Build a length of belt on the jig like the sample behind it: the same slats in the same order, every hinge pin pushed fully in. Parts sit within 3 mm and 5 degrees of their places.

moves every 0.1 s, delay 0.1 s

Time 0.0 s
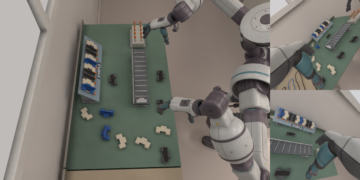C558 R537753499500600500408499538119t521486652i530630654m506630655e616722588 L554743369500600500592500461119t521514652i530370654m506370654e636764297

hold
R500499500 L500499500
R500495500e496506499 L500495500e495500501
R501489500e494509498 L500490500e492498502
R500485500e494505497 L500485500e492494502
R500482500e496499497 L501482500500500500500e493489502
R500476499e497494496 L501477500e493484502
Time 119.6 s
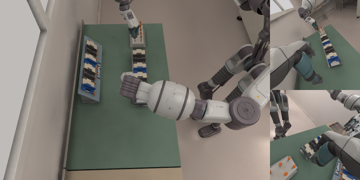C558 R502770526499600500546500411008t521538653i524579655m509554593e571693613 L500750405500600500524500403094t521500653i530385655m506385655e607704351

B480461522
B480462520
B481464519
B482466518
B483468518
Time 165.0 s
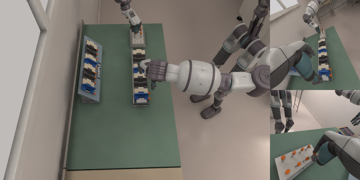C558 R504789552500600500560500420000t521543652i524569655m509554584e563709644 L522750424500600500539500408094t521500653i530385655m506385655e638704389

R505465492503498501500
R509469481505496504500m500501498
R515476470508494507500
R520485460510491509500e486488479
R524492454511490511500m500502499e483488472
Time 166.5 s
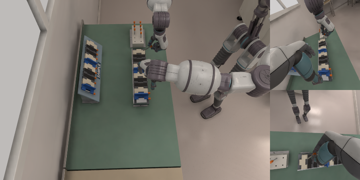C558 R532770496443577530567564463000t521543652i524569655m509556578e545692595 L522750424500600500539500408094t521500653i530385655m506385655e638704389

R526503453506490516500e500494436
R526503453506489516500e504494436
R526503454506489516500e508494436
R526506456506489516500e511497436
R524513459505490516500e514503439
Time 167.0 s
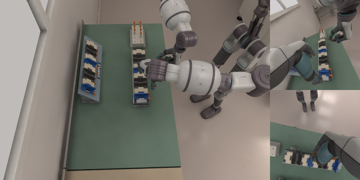C558 R545770472419553525551585483000t521543652i524569655m509556578e546689562 L522750424500600500539500408094t521500653i530385655m506385655e638704389

R521520462504490516500e516507443
R519529466503489516500e519513447
R518537470502489516500e520519451
R516541473501489516500
R514542475501489516500e521535463
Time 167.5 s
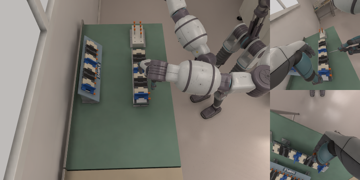C558 R555781452404526511526597497000t521543652i524569655m509556578e555694532 L522750424500600500539500408094t521500653i530385655m506385655e638704389

R510537479501491513500e517546479
R505530484501493510500e513549493
R500520491500495506500t504514496e508537501
R499513497500497503500e503523504
Re500511503
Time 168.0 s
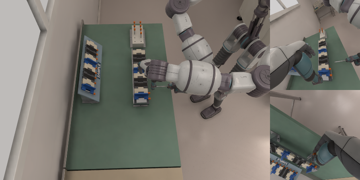C558 R559796441400504498504600501000t521543652i524569655m509556578e564714521 L522750424500600500539500408094t521500653i530385655m506385655e639704389

hold
R499500500
hold
hold
hold
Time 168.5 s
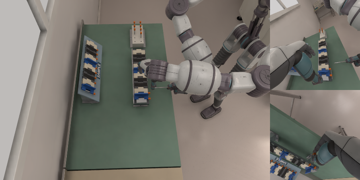C558 R559798441400504497504600500000t522543652i524569655m509556578e563717522 L522750424500600500539500408094t521500653i530385655m506385655e639704389

hold
hold
R498500500500500501500e500505502
R494500499e500510505
R489500499500500502500e500514508
R485499498500500503500e500509506
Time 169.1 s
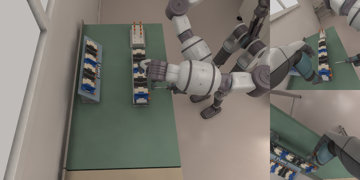C558 R558798441400503497503600501000t522543652i524569655m509556578e563719523 L522750424500600500539500408094t521500653i530385655m506385655e638704389

R484500499500500503500
R484501499500500503500
R487500499
R489500499
R491500500
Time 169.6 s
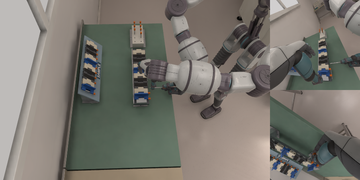C558 R550798440400498498498600501000t522543652i524569655m509556578e563721525 L522750424500600500539500408094t521500653i530385655m506385655e638704389

R492500500
R494500500
R496500500
hold
hold
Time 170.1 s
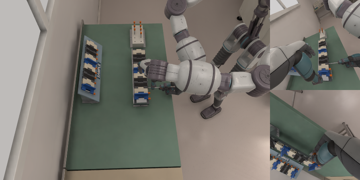C558 R546798440400498498498600500000t522543652i524569655m509556578e562720526 L522750424500600500539500408094t521500653i530385655m506385655e638704389

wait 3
R497500500
R493500499
R486499499
R481500500
R476500500
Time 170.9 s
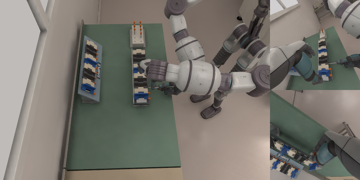C558 R544798440400498498498600500000t522543652i524569655m509556578e562720527 L522750424500600500539500408094t521500653i530385655m506385655e638704389

R475500500
R478499500
R483500500t503510497i502489496
R488500499t501503499i501496499e498496501
R493500500t500499500i500501500e499496500
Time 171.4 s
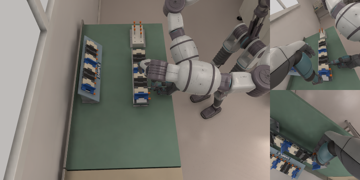C558 R532798440400498498498600500000t522543652i524570655m509556578e560719529 L522750424500600500539500408094t521500653i530385655m506385655e638704389

R497500500
R500500500t500499500i500501500
R503501500
R506501500t500497500i499502500
R509500500t500494500i499507499m500498503
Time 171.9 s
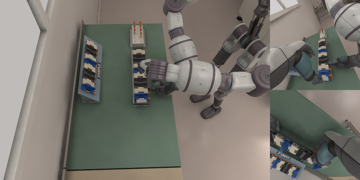C558 R531798440400498498498600500003t522541653i524572655m509556578e560718529 L522750424500600500539500408094t521500653i530385655m506385655e638704389

R512498500i499508499m500499504
R513494500t500497501i499505500m500499509
R512489500t500500501m500499507
R507486500t500502500m500500503
R503488500t500502500m500499505
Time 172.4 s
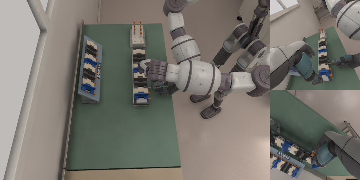C558 R536795440400499497499600500011t522535653i523579655m509554586e560717529 L522750424500600500539500408094t521500653i530385655m506385655e638704389

R497493500
R493498500
R489501500m499501502
R488502500m499501502
R490502500
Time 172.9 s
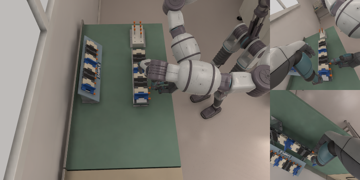C558 R535792440400499498499600500008t522537653i523579655m509553591e559716530 L522750424500600500539500408094t521500653i530385655m506385655e638704389

R493501500
Ri500501500
R496500500
hold
hold
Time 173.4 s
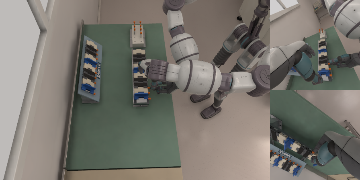C558 R532793440400499498499600501008t522537653i523578655m508554593e559716530 L523750424500600500539500408094t521500653i530385655m506385655e639704389

Ri500502501
Ri499503501
hold
R498500500
R501500501i499503501
R506499504499501499500
R509499509498502497500e495497507
R508497518496504493500i500499500
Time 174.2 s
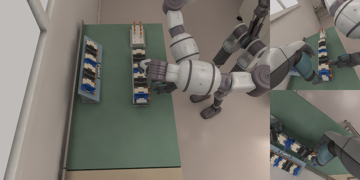C558 R533793440400499498499600500010t522537653i523580656m508554593e559716531 L522750424500600500539500408094t521500653i530385655m506385655e638704389

R504495527495505490500i500498499
R498492534494507488500
R494492539493508486500
R491493542492508484500
R490493543491508483500e485494558
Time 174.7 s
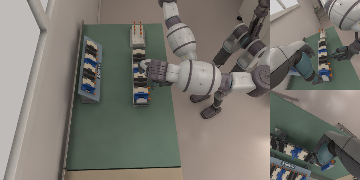C558 R535791455402518507517598490009t522537653i523578655m508554593e552714547 L522750424500600500539500408094t521500653i530385655m506385655e639704389

R490492543492509484500
R490491543492509484500
R490493543492509484500
R489493543492509484500
R489493543492508484500
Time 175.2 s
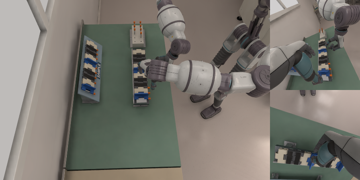C558 R531789475411544515539588474008t522537653i523578655m508554593e546712577 L522750424500600500539500408094t521500653i530385655m506385655e639704389

R489492543492508484500e504494559
R489493544492509483500e507494557
R489493544492509483500e510496556
R489494544492508483500e512498554
R489494544492508484500e514498552
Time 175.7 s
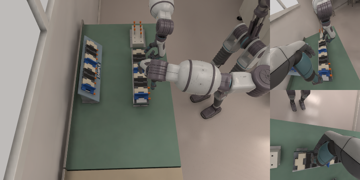C558 R526785499433572519558566453008t522537653i523578655m508554593e548710607 L522750424500600500539500408094t521500653i530385655m506385655e639704389

R488493544492509484500e516498549
R488493544492509484500e518498546
R488494544492508484500e519498543
R489495544492508484500e519499539
R489495544492508484500e519499536
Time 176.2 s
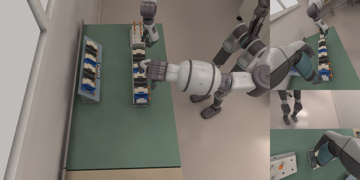C558 R521783522459590515566540437008t522537653i523578655m508554593e556709632 L522750424500600500539500408094t521500653i530385655m506385655e639704389

R488495544492508484500e518500532
R488495544492508484500e517500528
R489497542493508484500e515501523
R491500535494507487500
R493502527496505490500
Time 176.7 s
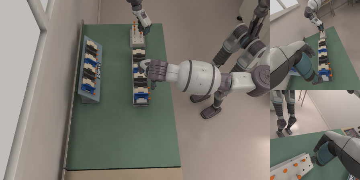C558 R517781544488599505563511424008t522537653i523578655m508554593e566709649 L522750424500600500539500408094t521500653i530385655m506385655e638704389

R496504518498503494500
R497502509499502497500
R499502503
R500501501500500499500
hold
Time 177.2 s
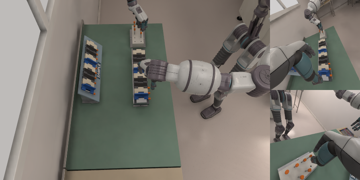C558 R515782552499600500560501420008t522537653i523578655m508554593e569710652 L522750424500600500539500408094t521500653i530385655m506385655e638704389

hold
hold
R500503500
R501507499
R501513499
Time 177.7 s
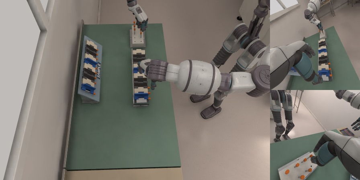C558 R515783552499600500560501420008t522537653i523578655m508554593e568710652 L522750424500600500539500408094t521500653i530385655m506385655e638704389

R501517499500500499500
R501519499
R501517499t500502500i500499500
R501511500t500505500i501496500
R501506500
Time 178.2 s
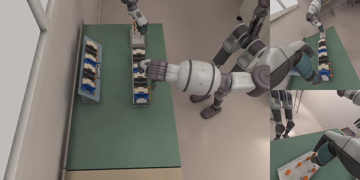C558 R516790552501600500560500420008t522538653i523578655m508554593e568714651 L522750424500600500539500408094t521500653i530385655m506385655e638704389

Rt500505500i501496500e499497499
R500501500t500505500i500496500
Ri500496500
Ri500498500
Rt500505498i501495498m500500499
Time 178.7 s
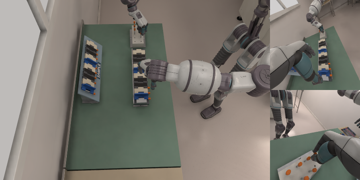C558 R516792552500600500560500420000t522544654i524573655m508554593e568713651 L522750424500600500539500408094t521500653i530385655m506385655e638704389

Rt501510496i502490496m500499496
Rt501515495i502486495
Rm500500496
R500499500m501500496
R500495500m501500496
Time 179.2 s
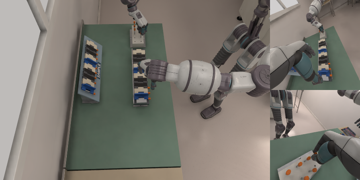C558 R516792552500600500560500420000t521546653i524572654m508554588e568713651 L522750424500600500539500408094t521500653i530385655m506385655e638704389

R500490500t502513496m500500496
R499481500m500500496
R500473499500499500500
R501465497501499501500m500500496
R504464492503498502500
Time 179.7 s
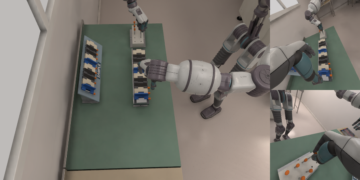C558 R516783552500600500560500420000t521546653i524572654m509554583e568711652 L522750424500600500539500408094t521500653i530385655m506385655e638704389

R507469483505496504500e491486492
R512477473508493506500m500501498
R516485465511491509500
R518491459512490511500
R520497457512490512500
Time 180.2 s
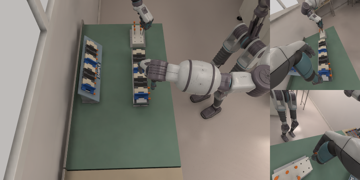C558 R521770540488598513567518428000t521546653i524572654m509555579e563705646 L522750424500600500539500408094t521500653i530385655m506385655e638704389

R521500456511489512500e478494460
R521501457511489513500e478493457
R520500457511489513500e479493454
R521502457510490513500e481496451
R521501457509490514500e483495449
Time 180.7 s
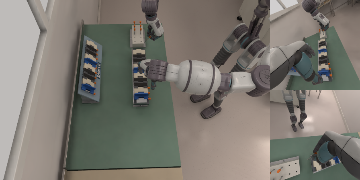C558 R530770519462588527572547448000t521546653i524572654m509555579e552703625 L522750424500600500539500408094t521500653i530385655m506385655e638704389

R521501457509490515500e485495447
R522503458509489514500e487496445
R521503459508489515500e490496444
R521506460507489515500e493497444
R521511461506490516500e496500445
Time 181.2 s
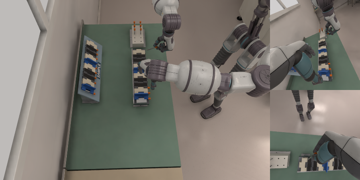C558 R540770497435570530563571470000t521546653i524572654m509555579e545700597 L522750424500600500539500408094t521500653i530385655m506385655e638704389

R520515462505490516500e499503445
R519520464504490516500e502506447
R518524465503489516500e504509448
R518526466503489517500e507511448
R518526466503489517500e510512448
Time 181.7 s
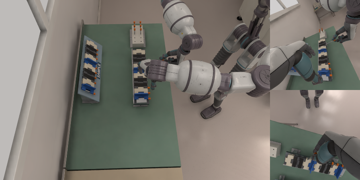C558 R549779477413545521544589487000t521546653i524572654m509555579e545702568 L522750424500600500539500408094t521500653i530385655m506385655e638704389

R517526466503489517500e514513448
R517527466503490517500e516514448
R517528467502490516500
R515526469502490515500
R510523474502491513500
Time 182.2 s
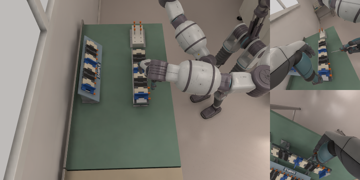C558 R557791459401516506516599497000t521546653i524572654m509555579e553709541 L522750424500600500539500408094t521500653i530385655m506385655e638704389

R505519480502493510500
R501513488501495506500
R499508494501497503500
hold
R500502500500500500500
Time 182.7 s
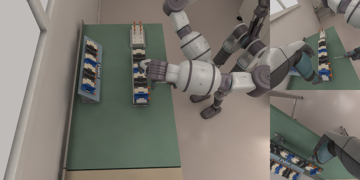C558 R559798451400502497502600501000t521546653i524572654m509555579e560715528 L522750424500600500539500408094t521500653i530385655m506385655e638704389

hold
hold
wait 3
R497499500
R494499500
R488498500500500499500
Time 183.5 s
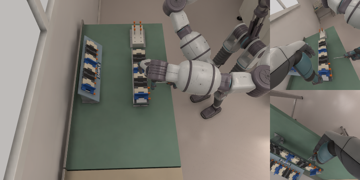C558 R558798451400502497502600500000t521546653i524572654m509555579e560715528 L522750424500600500539500408094t521500653i530385655m506385655e638704389

R484498499
R481497499500500499500t503513496m500501500
R483498500
R486498500500500499500
R488499500
